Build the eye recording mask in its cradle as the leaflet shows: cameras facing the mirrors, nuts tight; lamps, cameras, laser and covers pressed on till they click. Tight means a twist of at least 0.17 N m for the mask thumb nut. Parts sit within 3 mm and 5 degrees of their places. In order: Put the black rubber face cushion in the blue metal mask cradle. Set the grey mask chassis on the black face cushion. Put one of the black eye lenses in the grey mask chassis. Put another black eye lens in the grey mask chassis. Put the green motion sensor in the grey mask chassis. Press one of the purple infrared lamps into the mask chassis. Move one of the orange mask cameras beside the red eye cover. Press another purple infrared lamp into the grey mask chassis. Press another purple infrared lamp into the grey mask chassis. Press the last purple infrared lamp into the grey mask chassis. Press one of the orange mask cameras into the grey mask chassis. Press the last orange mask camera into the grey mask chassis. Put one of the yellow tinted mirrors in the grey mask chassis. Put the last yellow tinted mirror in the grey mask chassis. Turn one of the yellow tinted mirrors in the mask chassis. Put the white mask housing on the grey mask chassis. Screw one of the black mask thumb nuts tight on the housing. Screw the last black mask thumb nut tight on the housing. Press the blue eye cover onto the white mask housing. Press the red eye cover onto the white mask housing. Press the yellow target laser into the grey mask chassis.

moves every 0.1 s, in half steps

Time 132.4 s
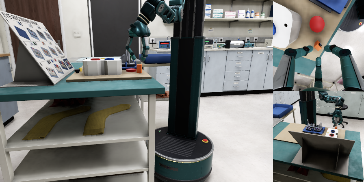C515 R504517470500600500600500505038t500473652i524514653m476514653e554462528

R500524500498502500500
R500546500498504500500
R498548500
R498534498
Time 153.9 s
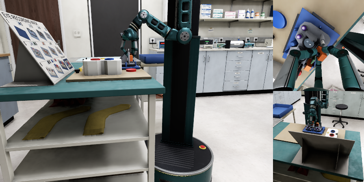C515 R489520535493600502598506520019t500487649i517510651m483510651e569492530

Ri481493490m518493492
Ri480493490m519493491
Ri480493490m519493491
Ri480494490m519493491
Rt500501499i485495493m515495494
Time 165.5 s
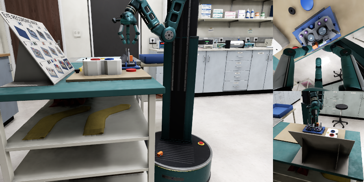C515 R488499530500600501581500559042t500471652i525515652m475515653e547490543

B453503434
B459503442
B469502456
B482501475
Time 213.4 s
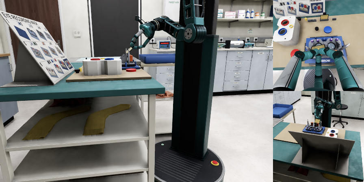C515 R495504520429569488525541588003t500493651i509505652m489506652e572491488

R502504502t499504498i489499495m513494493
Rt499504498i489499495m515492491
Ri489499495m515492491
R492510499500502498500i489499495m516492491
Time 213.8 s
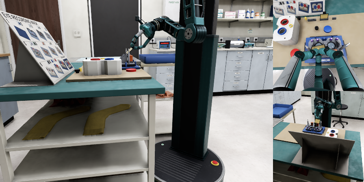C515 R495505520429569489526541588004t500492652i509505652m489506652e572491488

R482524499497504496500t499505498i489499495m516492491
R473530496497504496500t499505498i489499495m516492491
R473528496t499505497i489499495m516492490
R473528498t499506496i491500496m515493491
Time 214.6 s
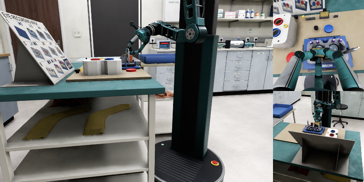C515 R488512519430571489528541587000t500494651i506504650m490506651e574491490

hold
R498500500 B500500500
hold
Rm515492492
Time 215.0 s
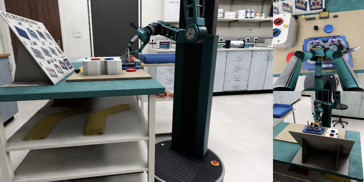C515 R488512519430571489528541587000t500494651i506504650m490506651e574491490

hold
hold
R500500500
Ri488493492
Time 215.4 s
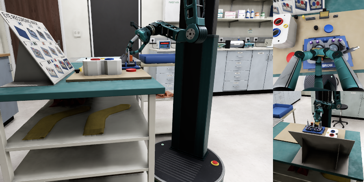C515 R489511519430571489528541587000t500494651i506504650m490506651e574491490

hold
Rt500508495
R500500500i489494493
hold
Rt500507495
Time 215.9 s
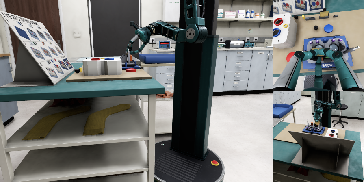C515 R489511519430571489528541587000t500493650i506504650m490506651e574491490

Ri490494493
Rt500504496i494496495m510494494
Rt500500499i500500499m503498499
Rt500497500i503502500m499500500
Rt500496501i504502501m499501500
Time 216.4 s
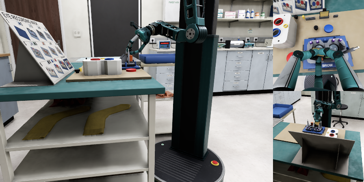C515 R489511519430571489528541587003t500492650i508504650m489506651e574491490

Rm499501500
Rt500497500i503502500m498501499
Ri502501500m498501500
Rt500499500
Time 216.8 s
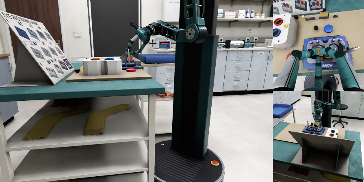C515 R489511519430571489528541587010t500488650i511506650m487507651e574491490

hold
Rt500499500
Rt500498501i501500501
R500496500t500497502i502501502m500500501
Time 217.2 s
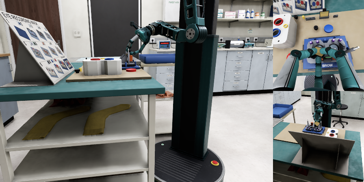C515 R489511519430571489528541587012t500486651i512507651m487508651e574491490

R504480501501500496500
R501464504503498490500t500494501i505503501m496502501
R474460504505498481500
R440466503506498473500
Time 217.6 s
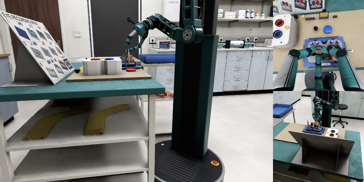C515 R486505520438578491531536588022t500481652i516509652m484509652e571492495

R401480502507496467500
R373490504507496463500
R361496502507496463500
R359498500509496462500
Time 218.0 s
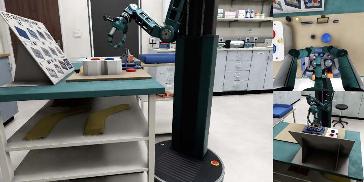C515 R460504521461592494537522590023t500480652i517510652m483510653e544490514

R365498499509496462500
R373500500507498465500
R395510501506498469500
R414520504504496475500
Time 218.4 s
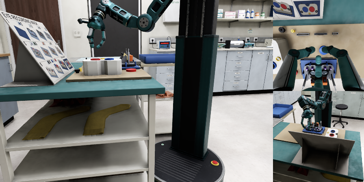C515 R436505521486599498538508592023t500480652i517510652m483510653e513475520

R426528505505496477500
R438532503503498479500
R452534503504498483500
R474526502
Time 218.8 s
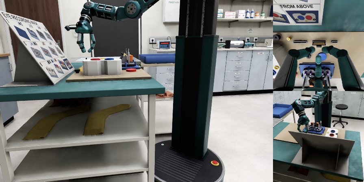C515 R425511521500600500537500593023t500480652i517510652m483510653e496458521

R492514503502500498500
hold
hold
hold
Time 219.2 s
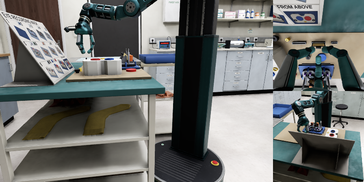C515 R424512521501600501537499593023t500480652i517510652m483510653e495455521

hold
hold
hold
hold
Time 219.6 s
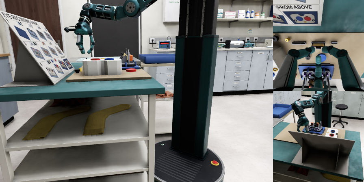C515 R424512521500600500537499593023t500480652i517510652m483510653e495456521

R500522500
R500542500
R500544500
R500532500
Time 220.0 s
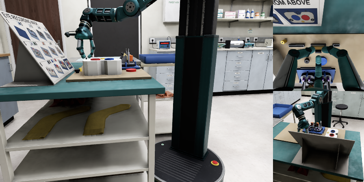C515 R424519521501600500537499593023t500480652i517510652m483510653e494455521

R500518500
hold
hold
Rt500503500i498499500m503499500
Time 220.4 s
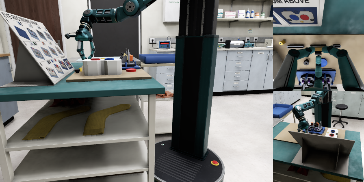C515 R424521522500600500537499593023t500480652i517510652m483510653e494455521

Rt500505500i496498500m504497500
hold
Rt500505500i496498500m505497500
Rt500505500i496498500m505497500
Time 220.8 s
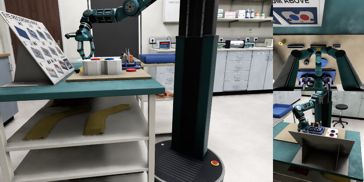C515 R424521521500600500537499593013t500486652i513508652m487507653e494455521

Rt500505500i496498500m505497500
Rt500500499i496498500m501500500
Rt500501499i499499499m503498498
Rt500506497i494496496m509495495
Rt500511495i488493493m515491491
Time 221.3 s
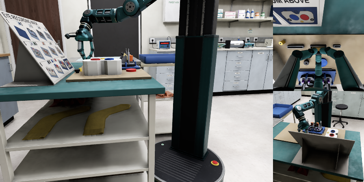C515 R424521521500600500537499593008t500489652i511506652m489506653e494455521

Rt500514493i484491490m518489488
Rt500511494i486492491m519489488
Ri489494493m518489489
Rt500508496
Ri490495494
Ri490495494
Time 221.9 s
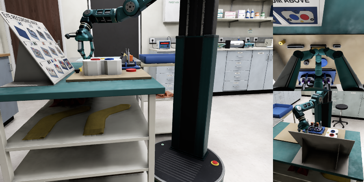C515 R424521521501600500537499593003t500492651i507504650m489507653e494455521

hold
Ri489495494m519489488
R498498498i489496494
Rt499508496i489496494
Rt499508496i489496494m519488488
Rt499508496i489496494m519488488
Rt499508496i489497494m519488488
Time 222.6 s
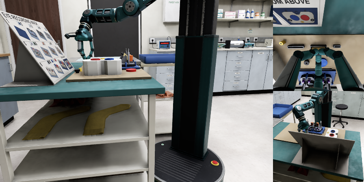C515 R424520521501600500537499593003t500492651i507504650m489506653e494454521

R500496500t499508496i489497494m519488488
R500484500t499508496i489497494m519488488e502486502
R500466500t499508496i489497494m519488488e502468502
R500450500t499508496i489497494m519488488e502458502
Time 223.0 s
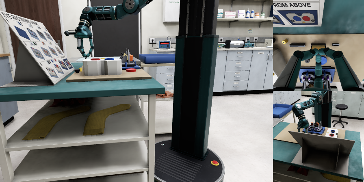C515 R424515521500600500537499593003t500492651i507504650m489507653e494451521

R502446500t499508496i489498494m519488487e502460502
R502452500t499508496i489498494m519488487e502460502
R500458500t499508496i489498494m519488487e500458502
R500460500t499508496i489498494m519488487e500458502
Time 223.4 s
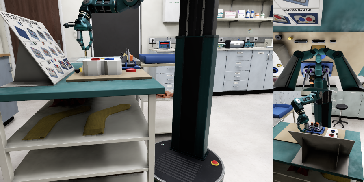C515 R424505521500600500537499593003t500492651i507504650m489506653e494443521

R500460500t499507496i489499495m519487487e500458502
R500468500t499507496i489499495m520487487e500456502
Rt499507496i489499495m520487487e498468502
Rt499507496i489499495m520487487
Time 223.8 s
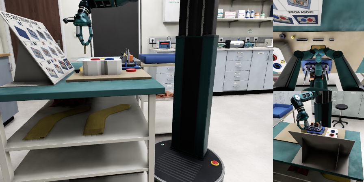C515 R424500521500600500537499593003t500492651i507504651m489506653e494434521

Rt499507496i489499495m520487486
Rt499507496i489500495m520487486
R500498500t498507496i489500495m520487486
R504498499498500502500t498507496i489500495m520487486
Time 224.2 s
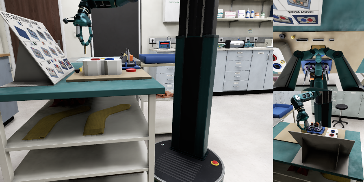C515 R424500521500600500537500593003t500492651i508504651m489506653e494434521

R521498505497500507500t498507496i489500495m520487486
R544500510498498512500t498507496i490500495m520487486
R565500515499498518500t498507497i490501496m520487486
R579500517497498523500t500509495i488493492m518490489
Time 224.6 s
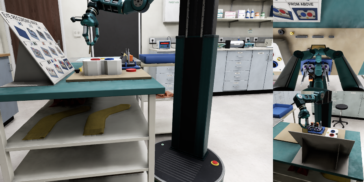C515 R433500524490599499536505593003t500492651i508504650m489506653e506448521

R590500519496500525500
R606502521494498529500
R619502525495498535500
R627502528495498537500
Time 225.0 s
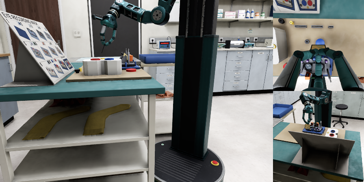C515 R455500528467594495533516593003t500492651i507504650m489507653e532466519

R629502528493498537500
R627504528493498537500
R623504529495498535500
R615508526497498535500
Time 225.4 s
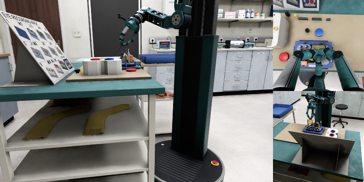C515 R481500534443582491525528593003t500492651i507504650m489507653e559472509

R598514522497498533500
R567524515498500527500
R536528509499500518500
R515520504499500508500
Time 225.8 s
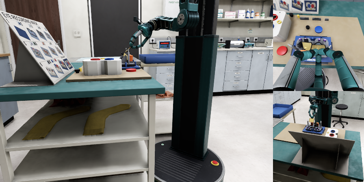C515 R493504536429570489519534592003t500492651i507504650m489507653e565473499

hold
hold
hold
hold
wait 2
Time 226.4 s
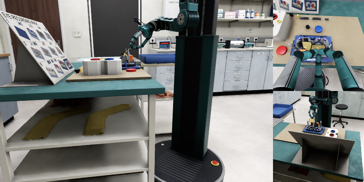C515 R493505536430570489520534592003t500492651i507504650m489507653e565473499

R500500502
hold
hold
R500502500500500498500
R492510497499502492500
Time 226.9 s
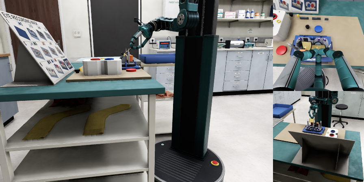C515 R493505536430571489520534592003t500492651i507504650m489507653e565473499

R479518495500504486500
R471528494
R469530494501502496500
R475526496
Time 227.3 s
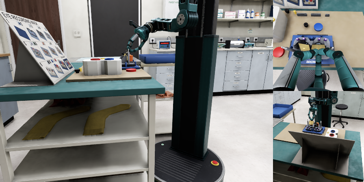C515 R488510535435575491524532592003t500492650i507504650m488507653e565473501

R483516496
R492510499
hold
hold
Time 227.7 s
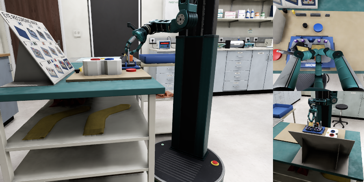C515 R486512535434575491524532592003t500492650i507504650m489507653e565473502

R498500500
hold
hold
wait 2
Ri489494493
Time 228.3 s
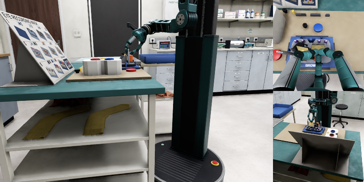C515 R485512535435575491524532592003t500492650i507504650m488507653e564473502

Rt500503498i495497497m512493493
Rt500496501i502501501m503498498
Rt500492502i507504502m498501499
Rt500492502i508504502m498501499
Rt500493502i508504502m498501499
Rt500497501i504502502
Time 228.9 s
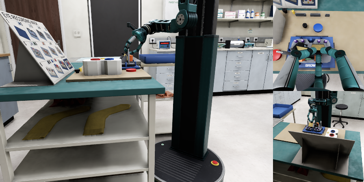C515 R485512535435575491524532592015t500484653i514508652m486508652e564473502

Rt500499500i501500500
Rt500501499
hold
Rt500501500
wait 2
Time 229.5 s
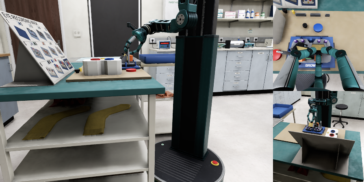C515 R485512535435575491524532592017t500484652i515508652m485508652e564473502

R504488497501502490500
R505478491500506474500t500497500i502501500m497501500
R493470483503510453500t500496500i503502500
R478470475507514434500
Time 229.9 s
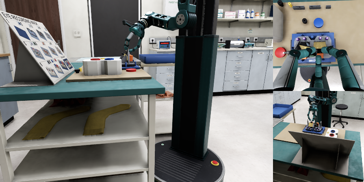C515 R486508533455589495536523591021t500481653i516509652m484509652e564473503

R465474469507518426500
R463484467510520428500
R472490472508518444500
R481494479506512461500
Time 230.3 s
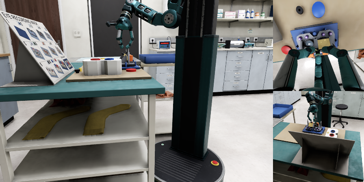C515 R480505527499600504552497586024t500480653i518510652m483510652e547471512

R490498485504508475500
R492500487505506479500
R488502484508508469500
R476506477512512456500
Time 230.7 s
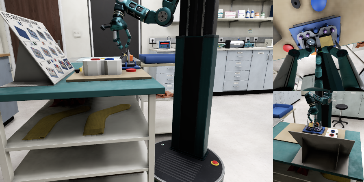C515 R478505524521597509554481582024t500480653i518510652m483510652e537468513

R468512472514514445500
R468516472518516441500
R474516475517514449500
R485514482515510462500
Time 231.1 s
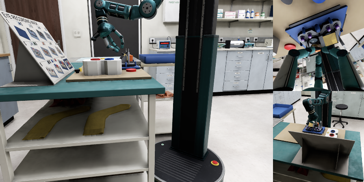C515 R473508519558580515549451572024t500480653i518510652m483510652e516458512

R497510490509504478500
R499504496
hold
hold
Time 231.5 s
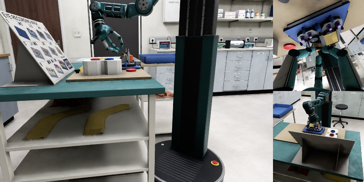C515 R473509518563576517546446570024t500480653i518510652m483510652e510454511

R510514503500502498500
R519528505501502496500
R521530505
R517520504
